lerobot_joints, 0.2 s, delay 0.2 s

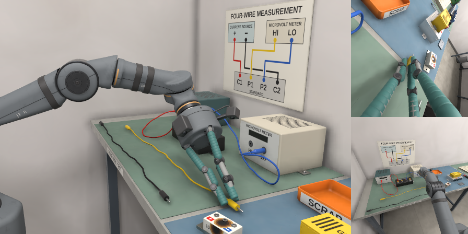R joints -58 103 59 46 -76 83 159, 378 -416 22, -39 -65 -65, -34 -55 76, 14. Torso joints 553. Base. Camera -175 -633 333, 82 51 -24, 53 -85 0
{"j1.pos": -57.6, "j2.pos": 103.0, "j3.pos": 58.9, "j4.pos": 45.6, "j5.pos": -75.6, "j6.pos": 82.6, "j7.pos": 159.0, "grip.pos": 11, "t1.pos": 553.5, "forward.pos": 0.0, "left.pos": 0.0, "turn_left.pos": 0.0}

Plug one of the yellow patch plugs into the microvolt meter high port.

{"j1.pos": -56.5, "j2.pos": 100.8, "j3.pos": 55.8, "j4.pos": 46.0, "j5.pos": -76.1, "j6.pos": 85.8, "j7.pos": 156.2, "grip.pos": 0, "t1.pos": 553.5, "forward.pos": 0.0, "left.pos": 0.0, "turn_left.pos": 0.0}
